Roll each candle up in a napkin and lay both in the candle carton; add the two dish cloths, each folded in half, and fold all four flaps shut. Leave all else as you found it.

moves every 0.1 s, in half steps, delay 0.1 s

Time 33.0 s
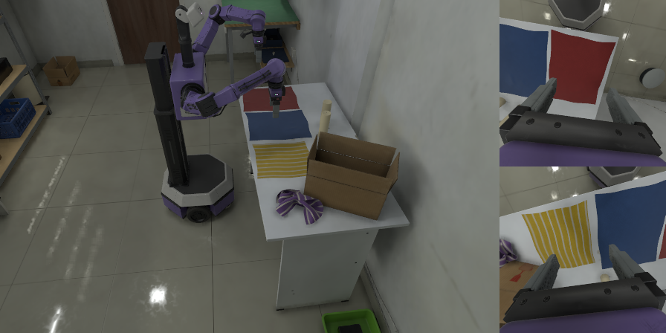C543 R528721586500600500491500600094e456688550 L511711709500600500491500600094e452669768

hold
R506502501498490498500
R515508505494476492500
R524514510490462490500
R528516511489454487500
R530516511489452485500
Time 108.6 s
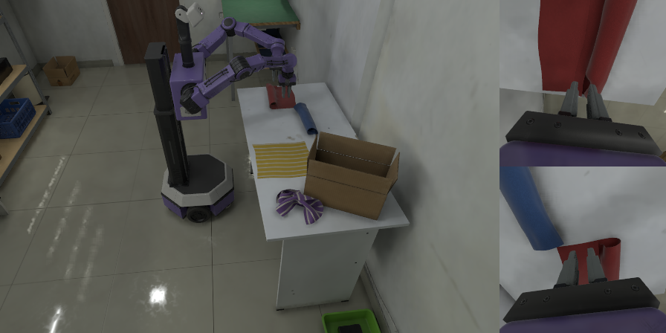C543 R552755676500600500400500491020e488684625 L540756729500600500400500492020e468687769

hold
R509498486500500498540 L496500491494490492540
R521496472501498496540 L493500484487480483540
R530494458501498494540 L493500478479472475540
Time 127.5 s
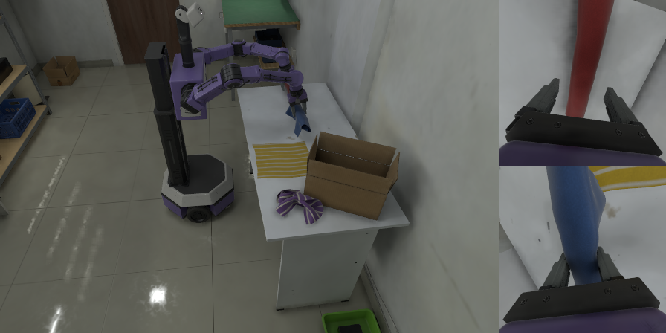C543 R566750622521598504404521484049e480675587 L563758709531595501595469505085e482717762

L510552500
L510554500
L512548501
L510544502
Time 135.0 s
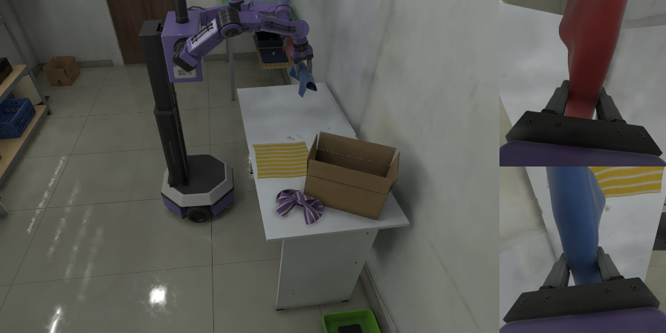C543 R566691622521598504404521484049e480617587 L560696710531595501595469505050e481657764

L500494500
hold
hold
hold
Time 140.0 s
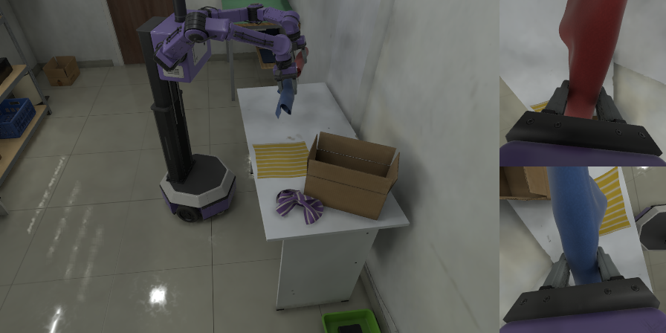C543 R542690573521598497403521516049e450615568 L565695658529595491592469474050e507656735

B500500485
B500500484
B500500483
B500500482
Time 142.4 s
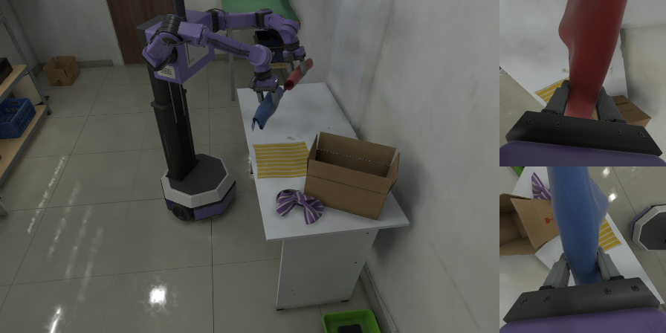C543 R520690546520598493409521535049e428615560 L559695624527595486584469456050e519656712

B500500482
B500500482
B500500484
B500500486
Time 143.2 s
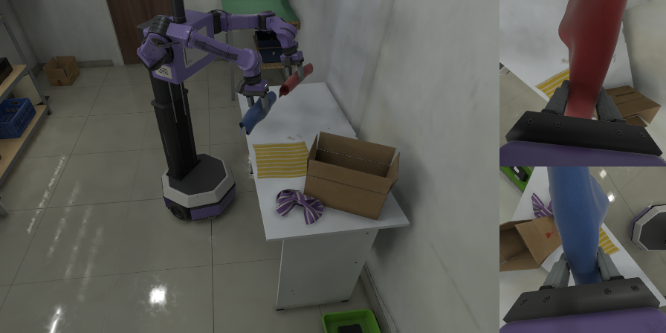C543 R509690538519598491412521542049e419615559 L555695612526595484581469449050e522656702

hold
B500500497
B500500495
B500500491
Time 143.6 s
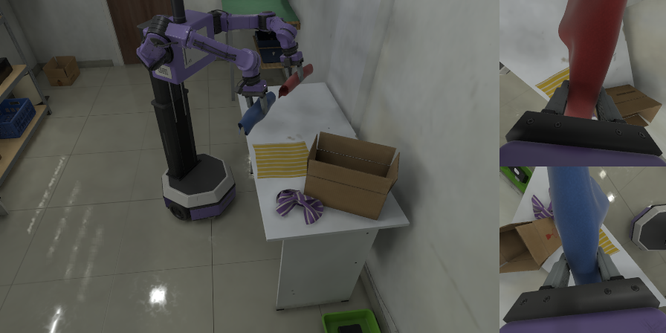C543 R509690537519598491412521543049e419615559 L555695611526595483580469449050e522656701

B500500489
B500500486
B500500485
B500500483
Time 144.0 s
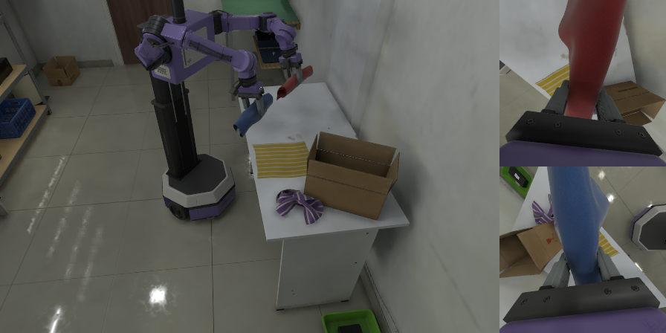C543 R504690534519598490414521546049e415615558 L553695606525595482579469446050e523656698

B500500482
B500500482
B500500482
B500500482
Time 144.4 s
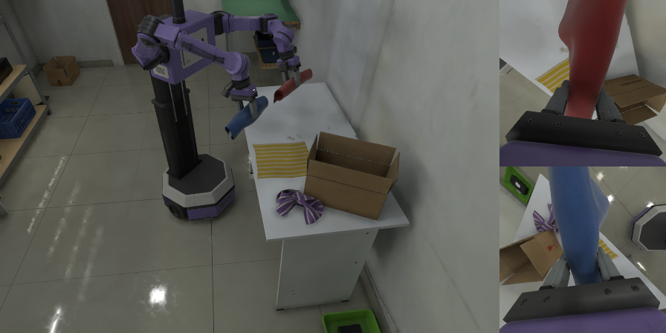C543 R498690529518598489416521550049e410615558 L550695599524595481576470442050e525656692

B500500483
B500500485
B500500487
B500500488
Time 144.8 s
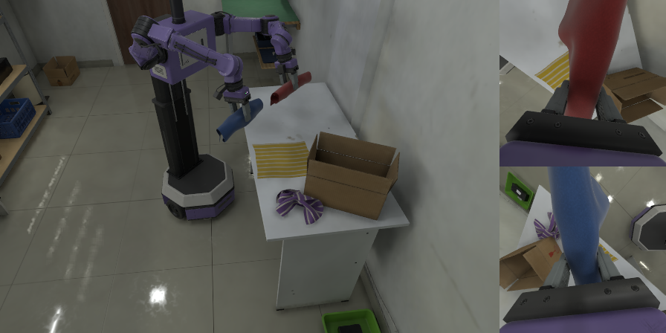C543 R491690525518598489418521554049e405615558 L547695593523595480573469439050e526656687

B500500491
B500500494
hold
B500500498
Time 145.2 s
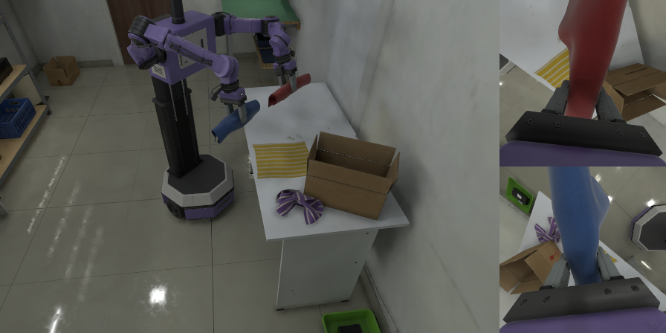C543 R488690523517598488420521556049e402615558 L545695589523595480572469437050e526656683

B500500497
B500500494
B500500491
B500500488
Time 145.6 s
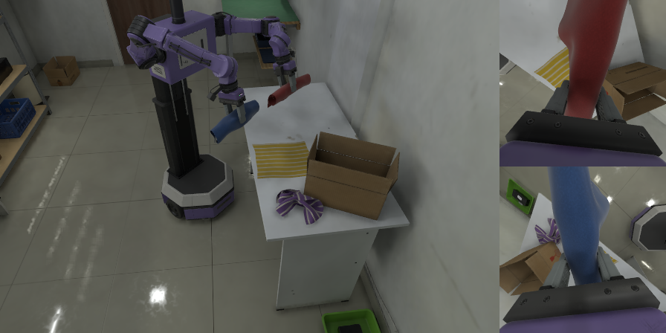C543 R486690522517598488420521557049e401615558 L544695588523595479571469437050e526656682

B500500486
B500500484
B500500483
B500500482
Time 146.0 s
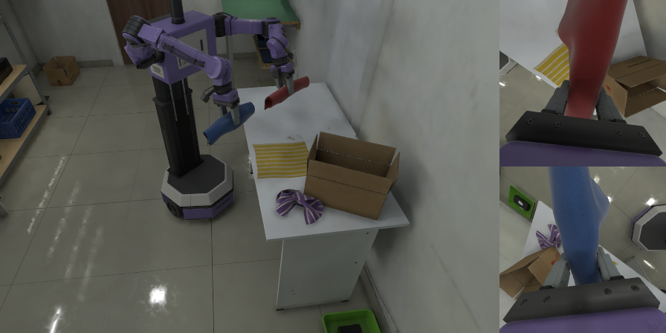C543 R480690519517598487423521560049e397615558 L541695582522595479569470434050e527656678

B500500482
B500500482
B500500482
B500500483
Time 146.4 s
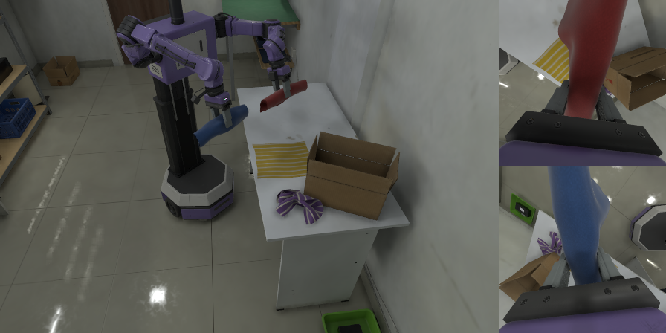C543 R473690515516598487426521563049e392615558 L536695576521595478565469431050e527656672

B500500485
B500500487
B500500489
B500500492
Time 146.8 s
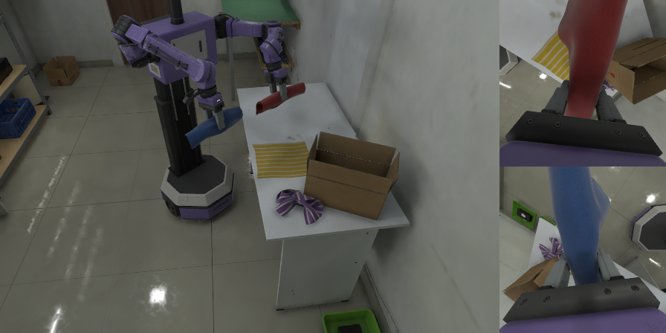C543 R467690513516598486428521566049e387615559 L532695570520595477562469428050e527656667

B500500495
hold
B500500498
B500500496
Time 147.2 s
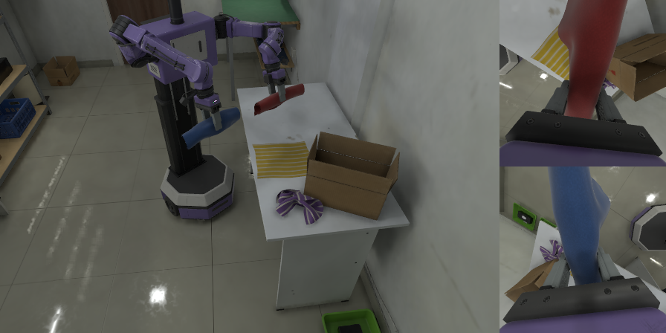C543 R465690512515598486429521567049e385615559 L531695569519595476561469427050e527656664

B500500493
B500500491
B500500488
B500500486
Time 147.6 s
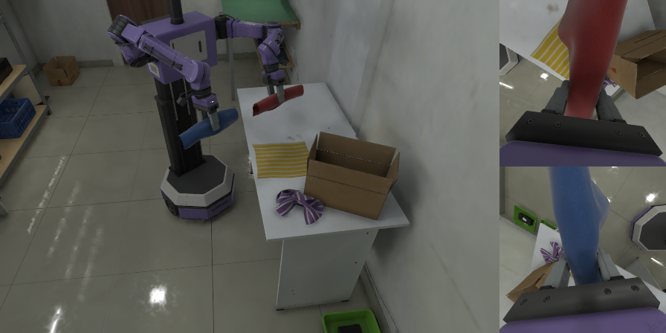C543 R462690511515598485430521569049e383615560 L529695566519595476560469426050e527656663

B500500484
B500500483
B500500482
B500500482
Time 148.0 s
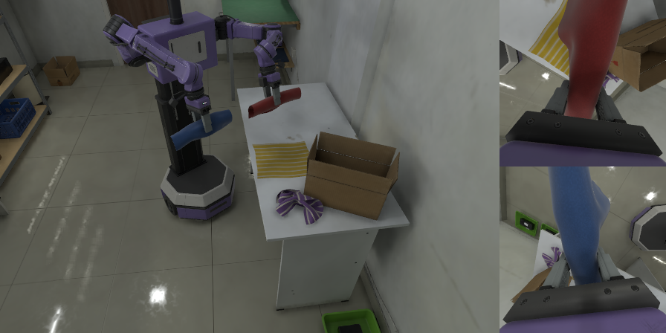C543 R455690508514598485433521572049e379615561 L525695561518595475557469423050e527656658

B500500482
B500500482
B500500483
B500500485
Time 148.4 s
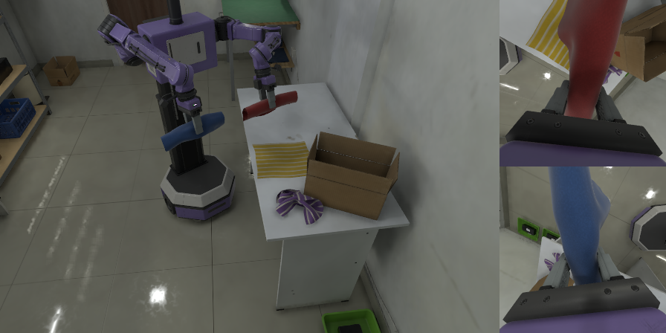C543 R447690506514598484437521575049e373615562 L519695555517595474553469421050e526656651

B500500487
B500500489
B500500492
B500500495
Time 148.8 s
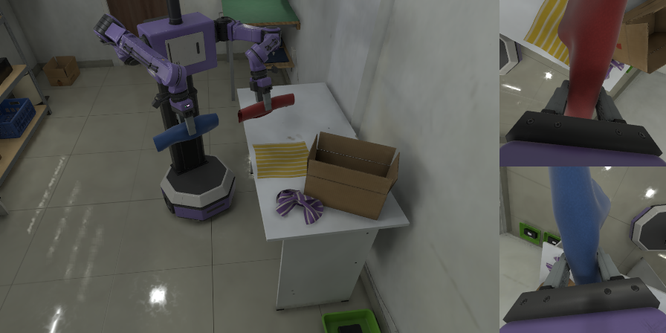C543 R441690505513598484440521577049e369615563 L515695551516595474550469419050e525656647

hold
B500500498
B500500497
B500500493
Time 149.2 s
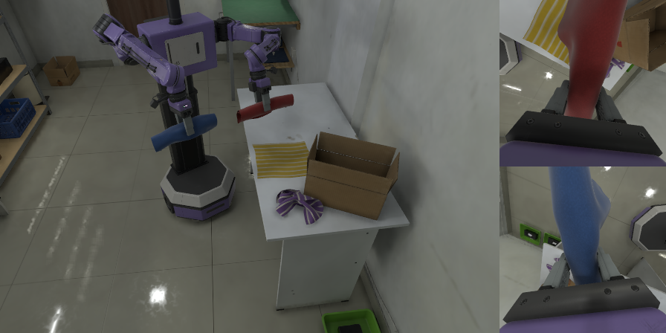C543 R440690504513598483440521578049e368615564 L514695550515595474549469418050e525656646

B500500490
B500500487
B500500486
B500500484
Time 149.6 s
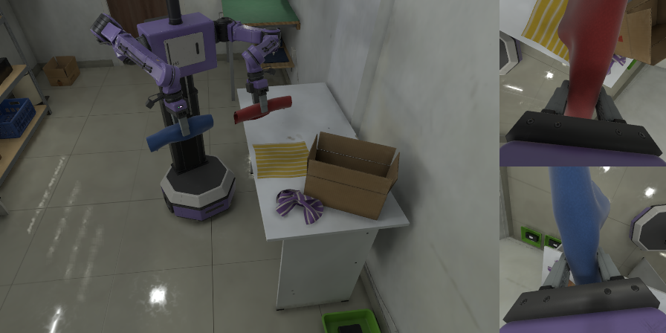C543 R435690503512598483443521579049e366615565 L511695547515595473547470417050e524656643

B500500483
B500500482
B500500482
B500500482
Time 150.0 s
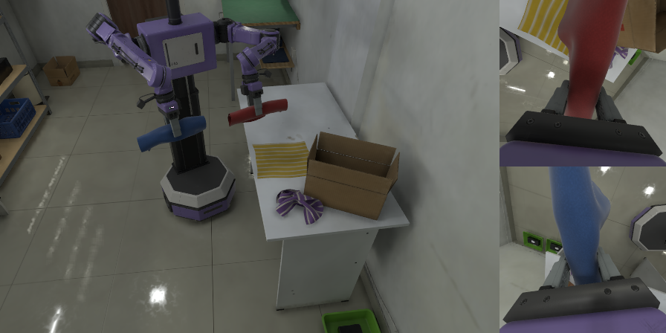C543 R427690502512598483446521582049e361615566 L505695542513595473543469415050e523656637

B500500482
B500500483
B500500485
B500500488
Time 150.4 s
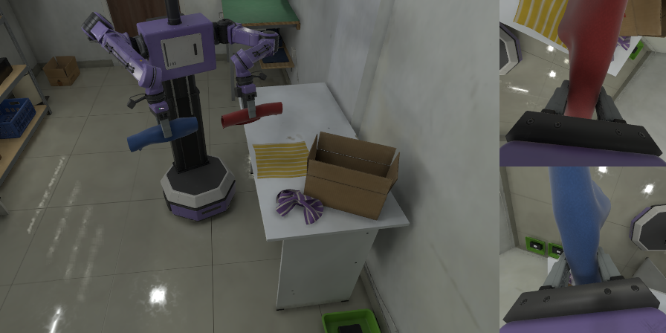C543 R419690501511598482450521584049e356615569 L499695538512595472539469413050e521656631

B500500490
B500500493
B500500495
hold
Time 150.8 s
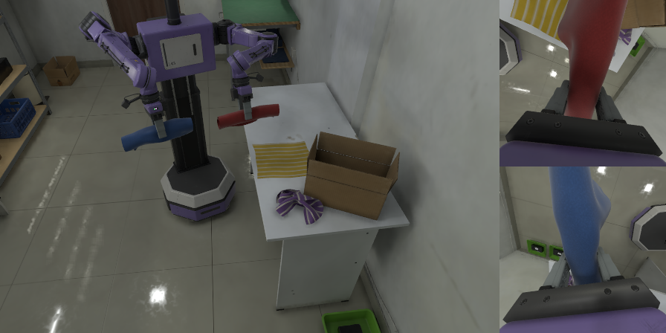C543 R415690501510598482453521585049e353615570 L495695535511595472537469412050e520656628

B500500496
B500500492
B500500485
B500500480
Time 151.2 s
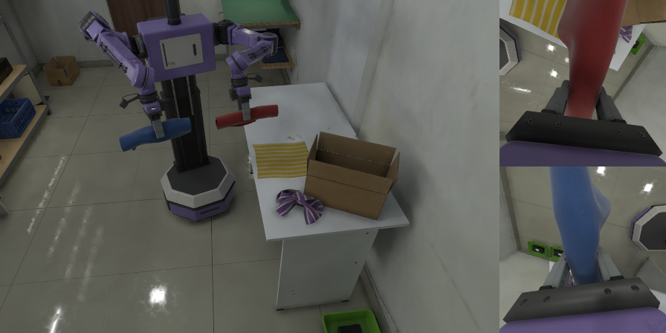C543 R412690501510598482454521586049e352615571 L494695534511595471535469412050e520656627

B500500476
B500500474
R498496502 L498496502 B500500472
B500500472
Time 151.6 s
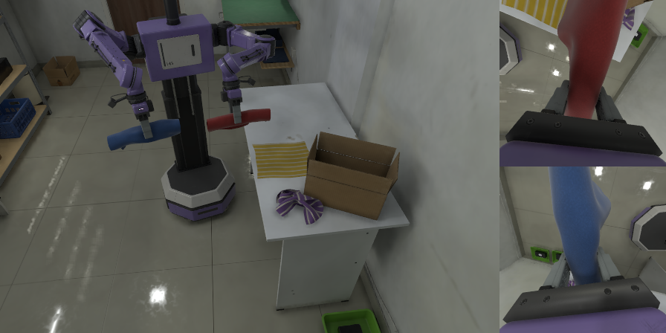C543 R401690500509598481460521589049e346615574 L484695528509595471529470409050e517656620

B500500473
B500500475
L500498502 B500500479
B500500484
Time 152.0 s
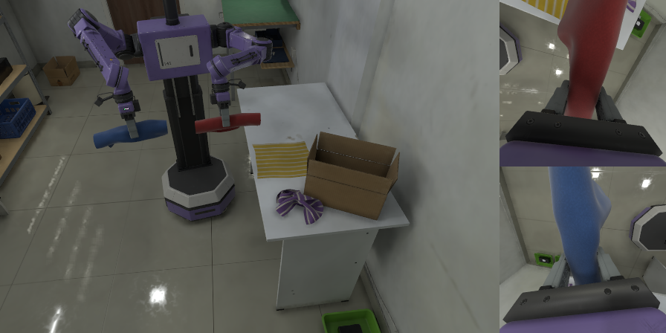C543 R389690501507598480466521592049e339615579 L473695523507595470523469407050e513655611

R504498501 L503498503 B500500490
L503498503
B501500499
B502500500
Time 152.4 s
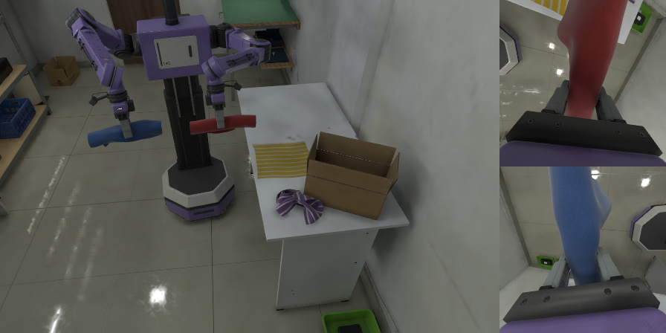C543 R385690502507598480469521593049e337615581 L470695521506595470520469407050e511656608

B504500500
R498498502 B505500500
B507500501
B508500501
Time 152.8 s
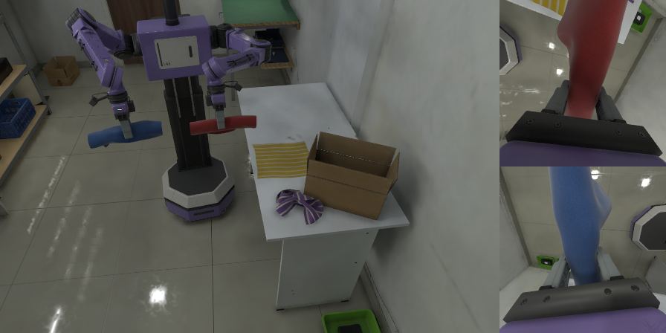C543 R385690500507598480469521593049e337615580 L470695520506595470520469407050e511656606

B510500500
B511500500
B511500500
B511500500
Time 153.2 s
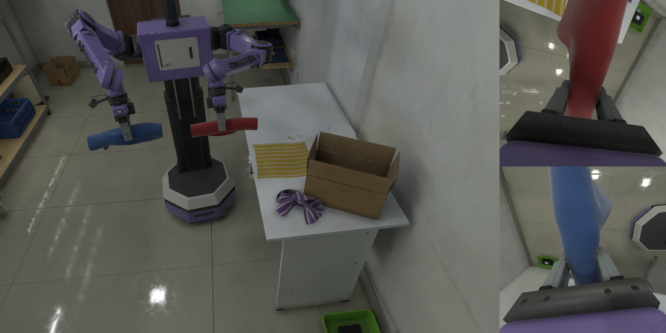C543 R386690496507598480469521593049e338615576 L472695516506595470520469407050e512656603

B511500500
B511500500
B511500500
B510500500
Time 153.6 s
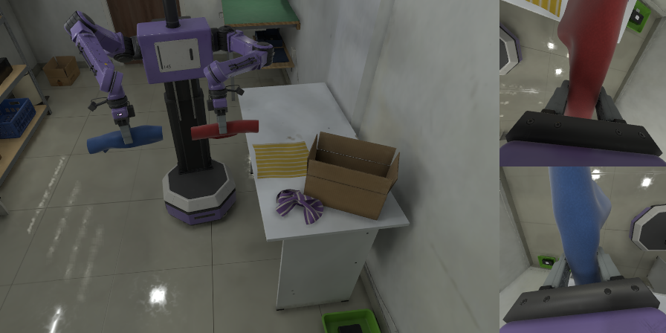C543 R387690492507598480469521593049e339615572 L473695512506595470520469407050e513656599

B509500500
B508500500
B506500500
B505500500
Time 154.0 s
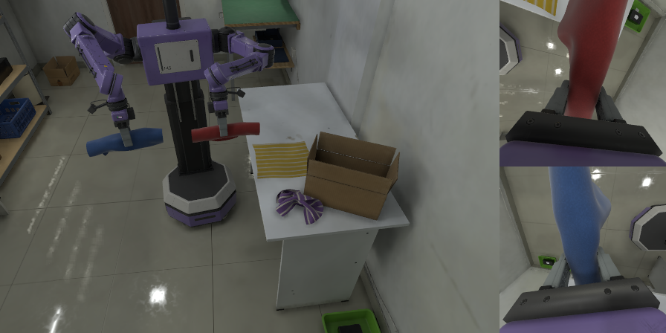C543 R388690489507598480469521593049e340615568 L473695508506595470520470407050e514656595

hold
hold
B501500500
B503500500
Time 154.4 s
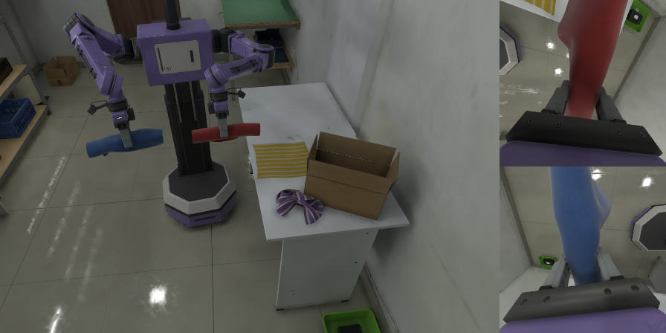C543 R388690488507598480469521593049e340615567 L474695507506595470520470407050e515656594

B504500500
B505500500
B507500500
B509500500
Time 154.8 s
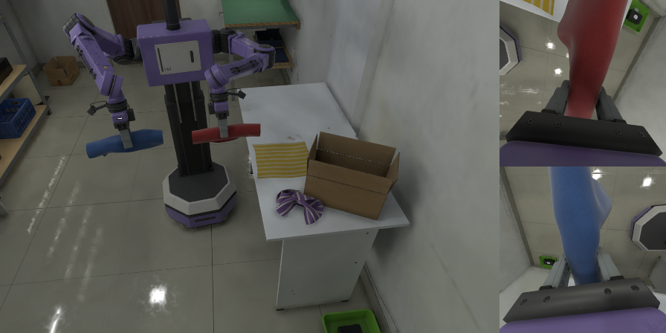C543 R389690486507598480469521593049e340615566 L474695506506595470520469407050e515656593

B510500500
B510500500
B511500500
B511500500
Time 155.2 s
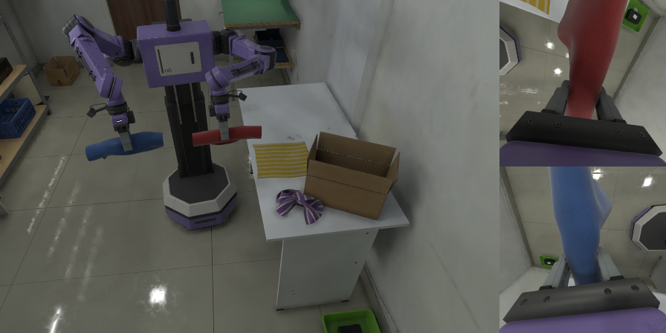C543 R390690482507598480469521593049e341615562 L475695502506595470520470407050e516656589

B511500500
B511500500
B510500500
B509500500
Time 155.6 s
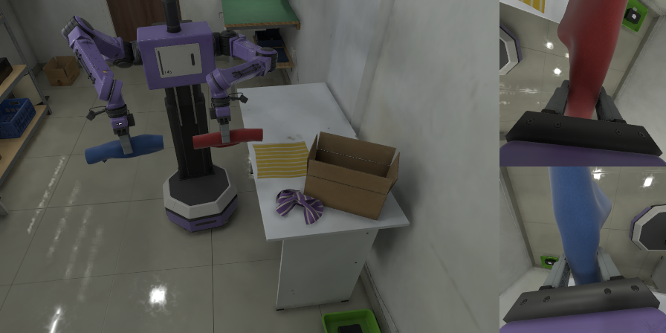C543 R391690478507598480469521593049e342615558 L476695498506595470520469407050e517656585

B508500500
B507500500
B505500500
B503500500
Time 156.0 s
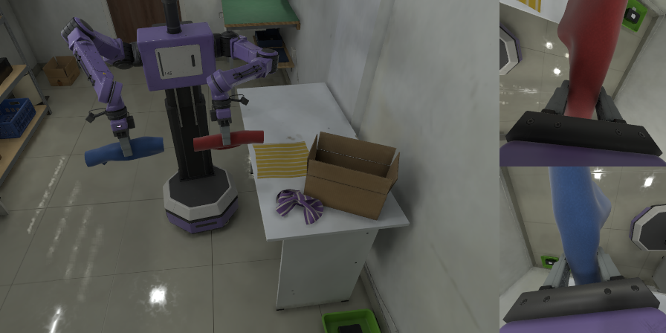C543 R391690475507598480469521593049e343615555 L477695495506595470520470407050e518656582

hold
B501500500
B502500500
B504500500
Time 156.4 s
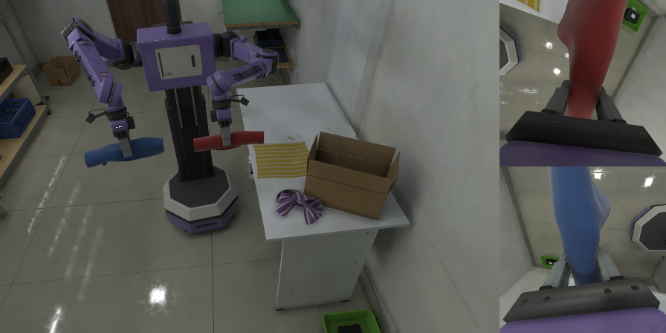C543 R392690475507598480469521593049e343615554 L477695494506595470520469407050e518656581

B506500500
B508500500
B509500500
B510500500
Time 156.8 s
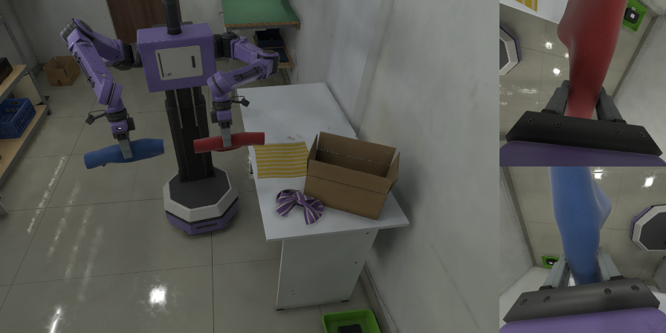C543 R392690472507598480469521593049e344615552 L478695492506595470520469407050e519656579

B510500500
B511500500
B511500500
B511500500
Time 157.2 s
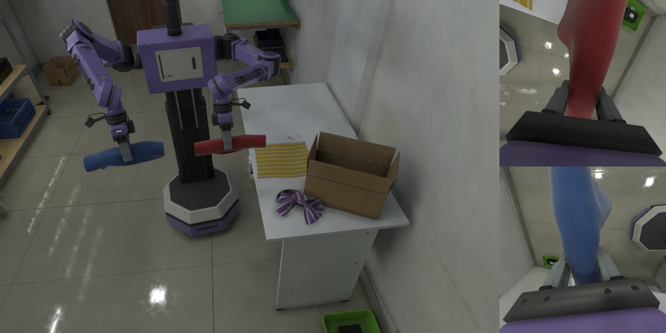C543 R393690468507598480469521593049e345615548 L479695488506595470520469407050e519656575

B511500500
B510500500
B509500500
B507500500
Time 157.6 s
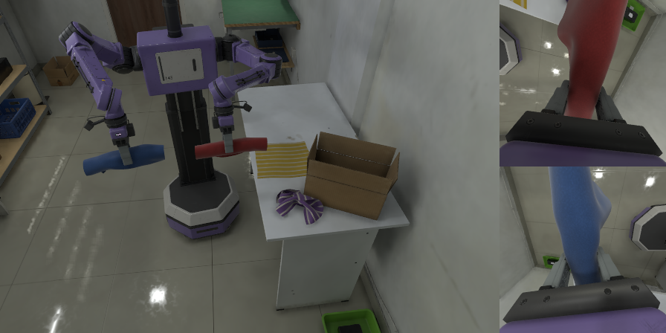C543 R394690464507598480469521593049e346615544 L480695484506595470520470407050e521656571

B506500500
B505500500
hold
B502500500
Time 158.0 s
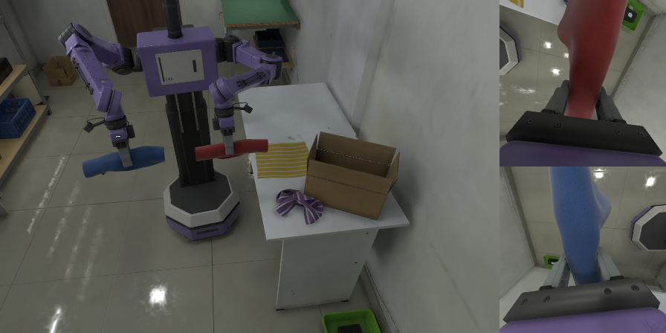C543 R395690462507598480469521593049e347615541 L480695481506595470520469407050e521656568

hold
B503500500
B504500500
B506500500
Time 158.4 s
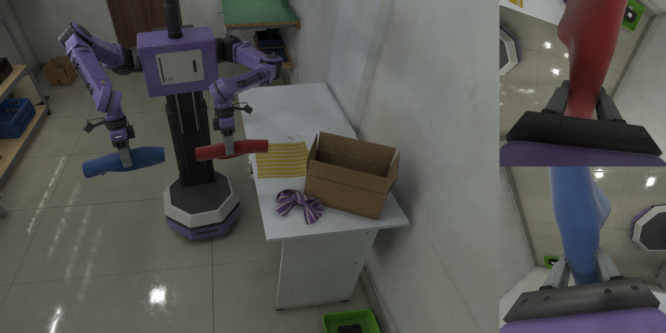C543 R395690461507598480469521593049e347615541 L480695481506595470520469407050e521656568

B507500500
B509500500
B510500500
B511500500
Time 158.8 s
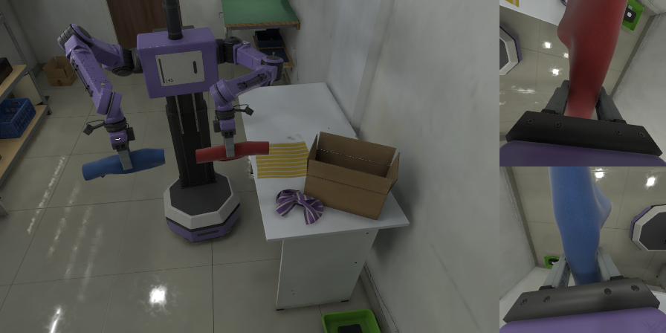C543 R396690458507598480469521593049e347615538 L481695478506595470520469407050e522656565

B511500500
B511500500
B511500500
B511500500
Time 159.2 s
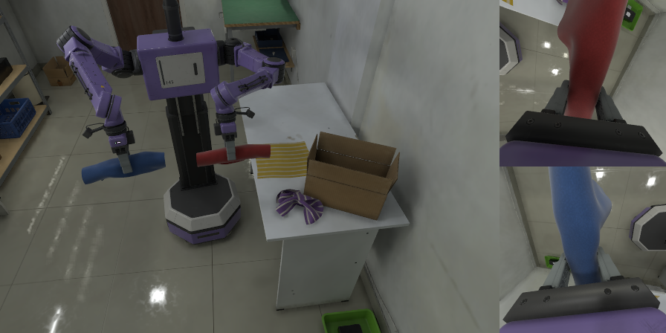C543 R397690454507598480469521593049e348615534 L482695473506595470520470407050e523656561

B510500500
B509500500
B507500500
B506500500
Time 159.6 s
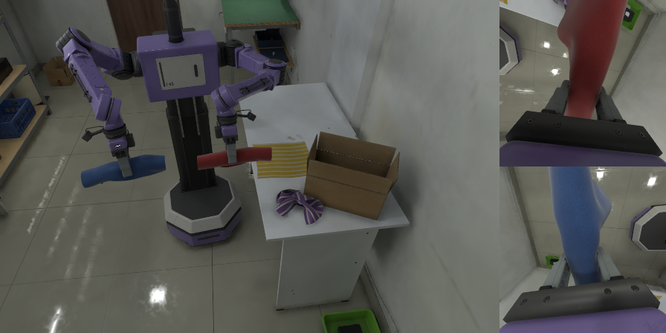C543 R398690450507598480469521593049e349615530 L483695470506595470520470407050e524656557

B505500500
hold
hold
B501500500
